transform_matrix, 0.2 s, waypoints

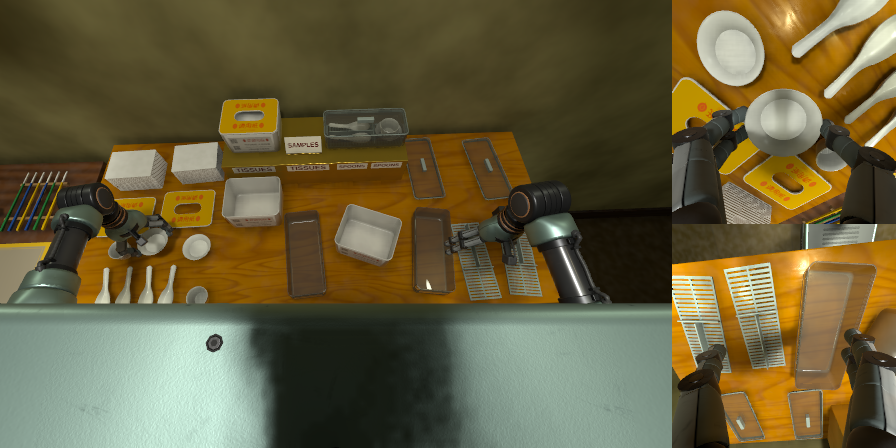R 364 -359 146, 0 0 -100, 0 100 0, 126, tips 0 -75 146, 12 74 147, -12 74 147. L 408 518 73, 1 0 -100, -74 67 0, 74, tips 0 47 145, 12 -44 146, -12 -44 147. Base. Head 0 65. Camera 113 1 834, 42 0 -91, 0 -100 0
right matrix: -1.000 -0.001 0.000 0.364 -0.001 1.000 0.003 -0.359 0.000 0.003 -1.000 0.146; gripper: 0.126; thumb: 0.000 -0.075 0.146; index: 0.012 0.074 0.147; middle: -0.012 0.074 0.147
left matrix: -0.674 -0.738 0.008 0.408 -0.738 0.674 0.004 0.518 -0.008 -0.003 -1.000 0.073; gripper: 0.074; thumb: 0.000 0.047 0.145; index: 0.012 -0.044 0.146; middle: -0.012 -0.044 0.147
base: 0.000 0.000 0.000
head: 0.000 1.140

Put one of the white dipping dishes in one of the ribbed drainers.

right matrix: -1.000 0.000 -0.001 0.364 0.000 1.000 0.000 -0.360 0.001 0.000 -1.000 0.146
left matrix: -0.672 -0.740 -0.007 0.408 -0.740 0.672 0.000 0.516 0.005 0.005 -1.000 0.131; gripper: 0.071; thumb: 0.000 0.046 0.146; index: 0.012 -0.043 0.146; middle: -0.012 -0.042 0.147
head: -0.008 1.140
